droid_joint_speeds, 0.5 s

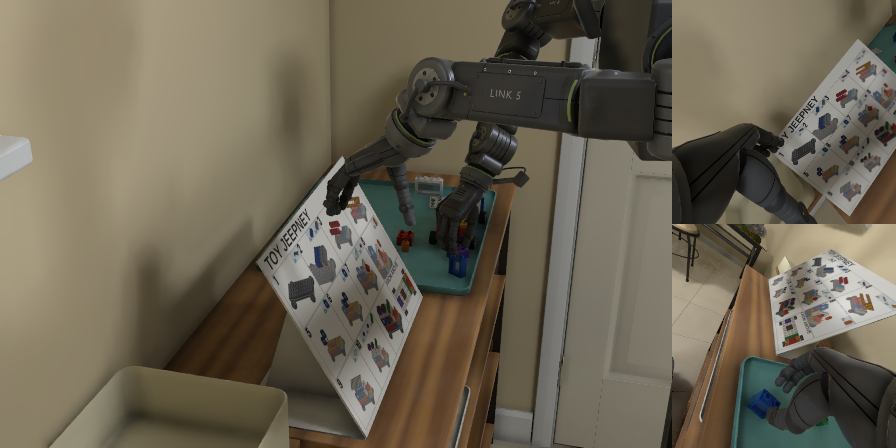R joints 63 69 -121 122 0 -24 64, 330 -211 845, 0 0 -100, 72 70 1, 25, tips 12 20 104, 20 58 106, 5 59 105, -8 33 55, -18 32 50. L joints 119 73 -121 122 78 -49 28, 483 259 1119, 0 0 -100, -91 42 0, 81, tips 13 10 103, 18 -89 104, 3 -90 105, -11 -90 102, -24 -88 86. Torso joints 830. Base. Camera 465 1296 1570, 6 -91 -41, -100 -6 -1

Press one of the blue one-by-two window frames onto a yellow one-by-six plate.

[-0.14, -0.08, 0.08, -0.13, -0.09, 0.02, 0.09, 0.68, 0.000, 0.000, 0.000, 0.000, 0.000, 0.000, 0.000, 0.000, 0.000, 0.000, 0.000, 0.000, 0.000, 0.000, 0.000, 0.00, 0.00, 0.00, 0.00, 0.00, 0.00, 0.00, 0.00, 0.000, 0.000, 0.000, 0.000, 0.000, 0.000, 0.000, 0.000, 0.000, 0.000, 0.000, 0.000, 0.000, 0.000, 0.000, 0.000, 0.000, 0.000, 0.000]
